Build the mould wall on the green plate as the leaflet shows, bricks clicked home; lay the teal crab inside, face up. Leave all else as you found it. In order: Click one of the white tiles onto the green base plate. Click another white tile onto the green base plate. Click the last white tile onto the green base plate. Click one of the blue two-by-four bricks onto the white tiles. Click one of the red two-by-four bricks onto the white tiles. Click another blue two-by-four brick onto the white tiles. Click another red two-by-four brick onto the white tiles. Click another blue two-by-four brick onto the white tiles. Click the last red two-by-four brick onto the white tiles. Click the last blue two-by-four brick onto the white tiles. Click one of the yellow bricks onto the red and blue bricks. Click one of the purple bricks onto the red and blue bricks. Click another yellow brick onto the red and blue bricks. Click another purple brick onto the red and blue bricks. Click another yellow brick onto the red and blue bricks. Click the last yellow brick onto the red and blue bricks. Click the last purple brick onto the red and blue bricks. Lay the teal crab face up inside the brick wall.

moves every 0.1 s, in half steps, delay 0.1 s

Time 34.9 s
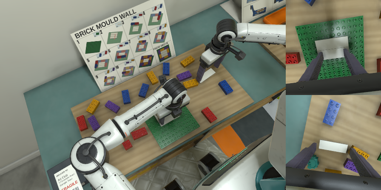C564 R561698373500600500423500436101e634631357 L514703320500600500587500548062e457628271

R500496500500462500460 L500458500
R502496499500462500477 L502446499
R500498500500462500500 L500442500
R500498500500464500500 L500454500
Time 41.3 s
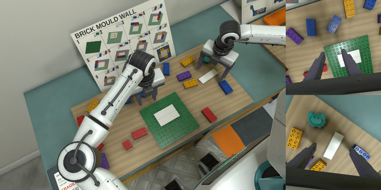C564 R564699371500600500581500442102e637631356 L489683334501600500594499535045e454620268

R500498500500464500500 L420530545501514502500
R500498500500462500500 L429542541501512502500e513514513
R500496500500462500500 L441550534501512502500e515522517
R500496500500464500500 L463548523501510502500e512524510
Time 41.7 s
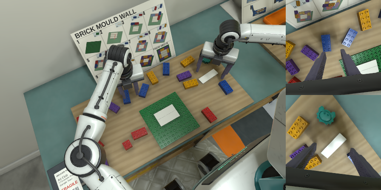C564 R564698372500600500594500467102e637630356 L472690344501600499597499526045e456624270

R500496500500464500500e500494500 L482542514503506501500
R500496500500464500500 L495524507
R500496500500462500500 L499508503501502502500
R502500499500462500500
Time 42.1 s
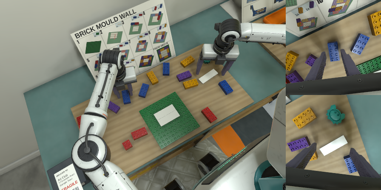C564 R564697372500600500600500494102e637630356 L466698347501600500598499521045e458627272

R500500500500464500500
R500502500500464500500
R500502500500462500500
R501504502500462500500
